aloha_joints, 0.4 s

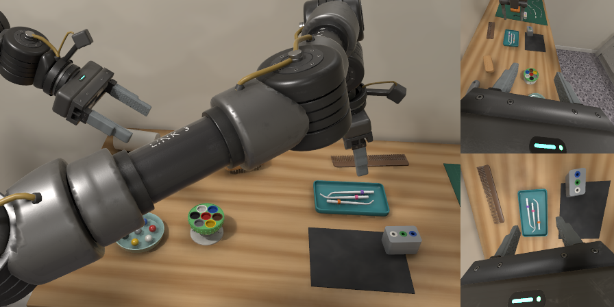R joints 116 61 -124 59 -83 1 -15, 506 -709 138, 5 -27 -96, -98 -18 0, 70. L joints 92 -9 -83 82 -35 8 -94, 431 -311 248, -15 -87 -47, -98 18 0, 70. Torso joints 716. Camera -222 -537 719, 77 7 -63, 9 -100 0
[1.600, -0.159, -1.453, 1.432, -0.610, 0.142, -1.634, 0.64, 2.023, 1.064, -2.160, 1.038, -1.446, 0.011, -0.258, 0.64, 0.716]

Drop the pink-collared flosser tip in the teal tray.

done
